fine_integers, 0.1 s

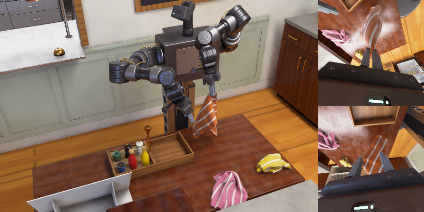R 499 -179 253, -8 41 -91, -98 -18 0, 50. L 473 -37 350, 12 12 -99, -71 70 0, 9. Base. Camera 1743 -709 1272, -78 24 -57, 32 95 -4
49913,-17928,25338,-21731,18067,4858,4998,47329,-3690,34966,-11566,27509,974,883,0,0,0

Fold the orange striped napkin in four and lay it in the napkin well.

49912,-17911,25337,-21733,18070,4857,4998,46979,-3774,33613,-11907,27618,855,27,1,0,3
